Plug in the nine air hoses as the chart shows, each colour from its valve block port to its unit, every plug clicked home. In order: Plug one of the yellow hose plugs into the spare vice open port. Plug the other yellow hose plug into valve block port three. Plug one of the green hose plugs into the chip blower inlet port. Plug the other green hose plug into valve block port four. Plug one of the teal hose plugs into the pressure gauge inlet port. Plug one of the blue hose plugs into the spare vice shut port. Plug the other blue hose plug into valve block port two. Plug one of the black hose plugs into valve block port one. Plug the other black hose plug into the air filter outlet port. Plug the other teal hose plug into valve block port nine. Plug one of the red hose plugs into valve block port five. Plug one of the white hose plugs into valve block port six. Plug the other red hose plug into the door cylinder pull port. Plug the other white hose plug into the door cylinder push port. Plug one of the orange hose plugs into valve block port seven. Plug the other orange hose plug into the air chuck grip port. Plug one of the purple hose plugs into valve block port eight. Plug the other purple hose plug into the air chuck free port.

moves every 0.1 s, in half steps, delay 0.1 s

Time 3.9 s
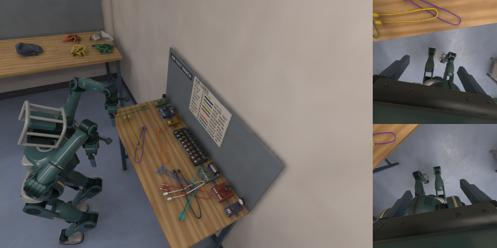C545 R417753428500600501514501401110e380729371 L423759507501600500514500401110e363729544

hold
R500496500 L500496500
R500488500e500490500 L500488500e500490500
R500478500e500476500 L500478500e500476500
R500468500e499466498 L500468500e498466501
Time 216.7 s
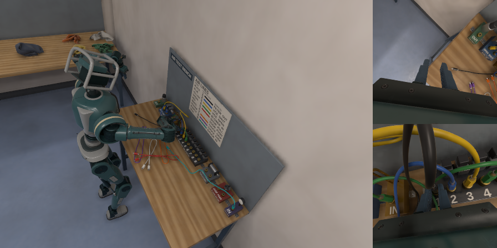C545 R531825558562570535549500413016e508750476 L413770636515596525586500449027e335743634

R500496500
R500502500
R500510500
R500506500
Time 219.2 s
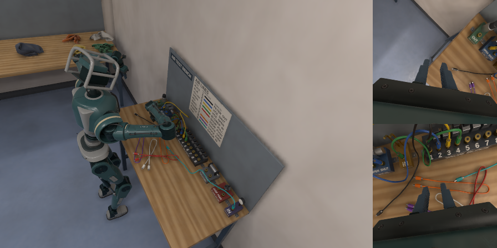C545 R496796539536591520549500413027e506728462 L413770636515596525586500449027e335742634

hold
hold
B500499500
B500496500
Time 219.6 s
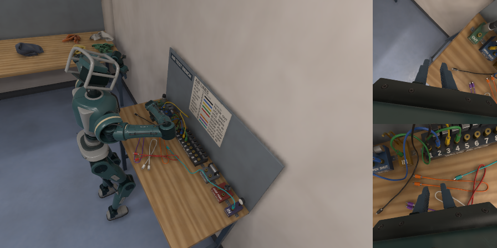C545 R496795539535592519549500413027e506728462 L413770636515596525586500449027e335743634

B500491500
B500486500
B499482500
B499479500
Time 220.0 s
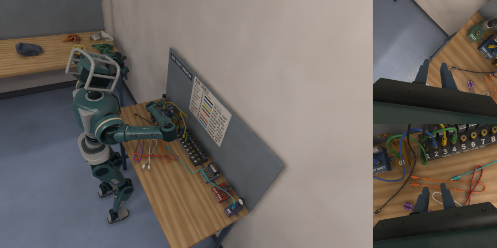C545 R498795535535592519549500413027e508728459 L415770632515596525586500449027e337743631

B499475500
B500472500
B499469499
B499467499
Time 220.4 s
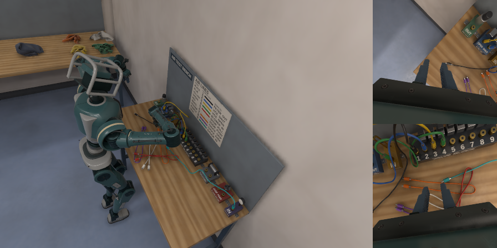C545 R504795525535592519549500413027e513728450 L421770622515596525586500449027e342743622

B499465500
B499463500
B499462500
B499462500
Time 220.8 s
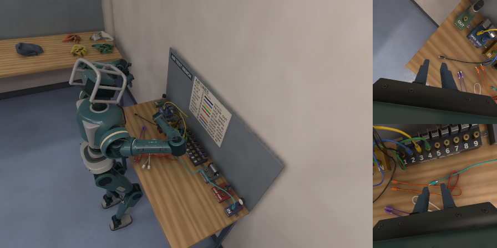C545 R512796512535592519549500413027e521728437 L429770609515596525586500449027e349743608

B499463500
B499464500
B499465500
B499466500
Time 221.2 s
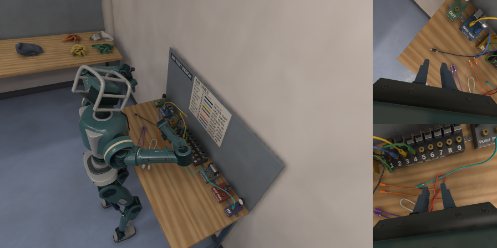C545 R519795498535592519549500413027e529728422 L436770595515596525586500449027e357743594

B499469499
B500472499
B500475500
B499479500
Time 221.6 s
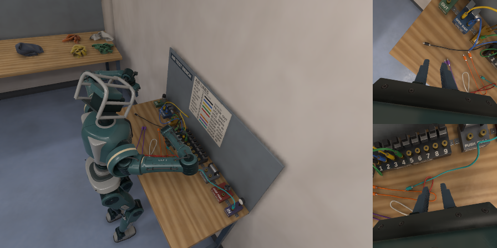C545 R526795486535592519549500413027e535728410 L443770583515596525586500449027e364743583

B499483500
B500487500
B500491500
hold
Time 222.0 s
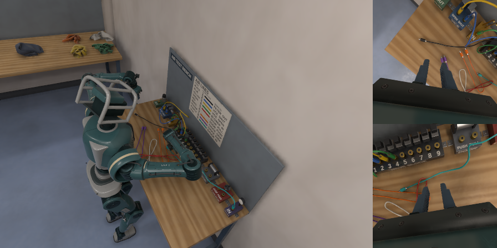C545 R530795480535592519549500413027e539728403 L447770577515596525586500449027e368743576

hold
hold
hold
hold
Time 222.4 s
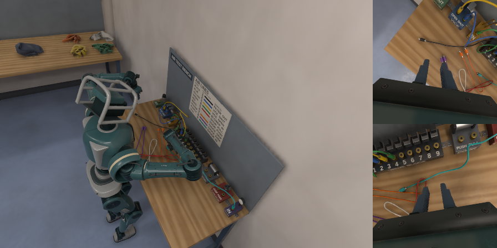C545 R530795480535592519549500413027e540728403 L447770577515596525586500449027e369743575

hold
hold
R505494476498492501500 L501504502498488501500
R512488449498484501500 L501508502495474502500
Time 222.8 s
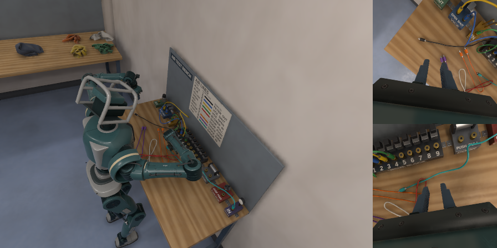C545 R530795479535592519549500413027e540728403 L447770577515596525586500449027e369743575

R517480420499476503500 L503510501493462503500
R521472403497472503500 L503512503491454504500
R521468399495470502500 L502514504489448505500
R521466403495472502500 L503516503488448503500
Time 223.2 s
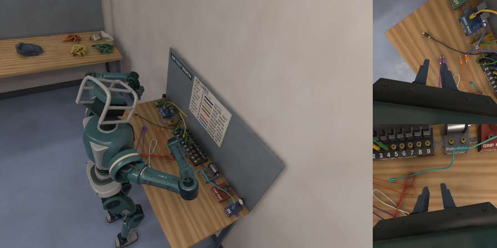C545 R533790461529593524564500423027e535729380 L447773577505597522597500477027e372740577

R521464403495474502500 L505518502489448500500
R519464404495474502500 L505518502488448499500
R519462404495474502500 L505518502488448499500
R521462403497474503500 L508518503490450498500
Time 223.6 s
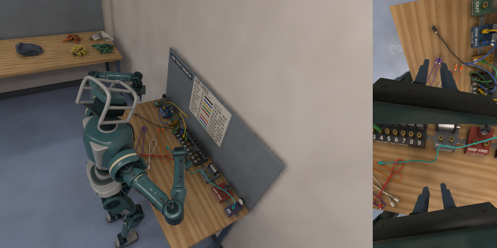C545 R537783441522594527579499438027e519736354 L448777578498599513599500517027e376738578

R522464403495472504500 L510520502489450496500
R523464398495472502500 L509520500489448494500
R521464394495470502500 L510520502490448493500
R520468397495470504500e455536478 L510520502490448493500
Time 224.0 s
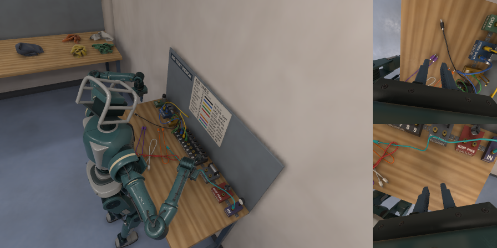C545 R542775419515595529590499456027e503745341 L450781578498600504585500553027e377738579

R517476416495476504500e476528491 L510520502492448492500
R513486440496482502500 L511522504492448492500
R507492466496490502500 L512522503493448490500
L512522503495448489500
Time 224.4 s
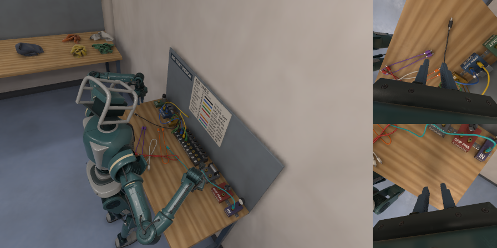C545 R545771403509595529596500472027e496752338 L453786579504600497558500581027e376740578

L513522505495450489500
L513522505495450489500
L511522506497448488500
L511522506500448489500
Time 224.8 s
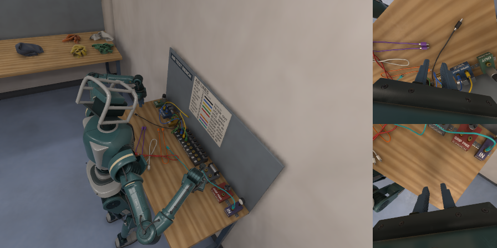C545 R545770403508596528596500472027e496752338 L456790580513599497523500597027e374742577

L511522506501448488500
L511522506501448488500
L510524507501448488500
L510522509503448488500
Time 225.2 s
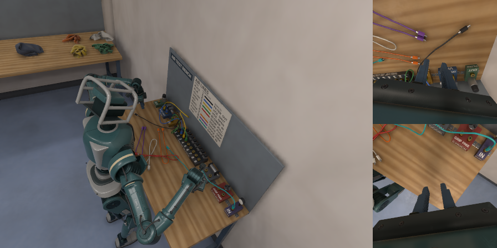C545 R545770403508596528596500472027e496752338 L458795581522598504484500599027e371743576

L510522509505448487500
L509522509506450489500
L507522510507450490500
L507522510507448490500
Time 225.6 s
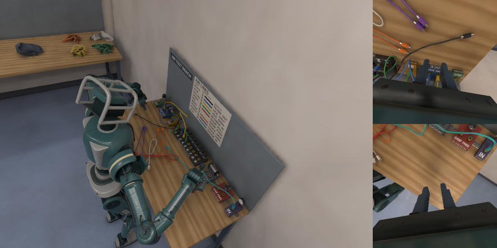C545 R545770403508596528596500472027e496752338 L460800583526595517448500585027e370744576

L507520510509448490500
Re502500499 L505522511509448491500e527488512
L503520512510448493500e534484513
L503518512510448493500e543484514
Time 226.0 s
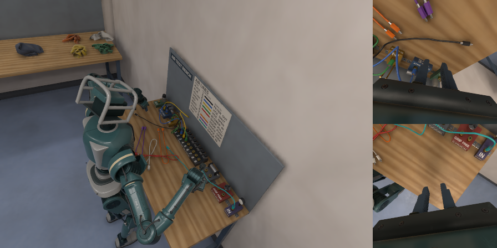C545 R545770403508596528596500472027e496752338 L461805586523592532419500559027e374743577

L501520508511448495500
L500518511512448497500
L498520510512448497500
L498520510513446499500
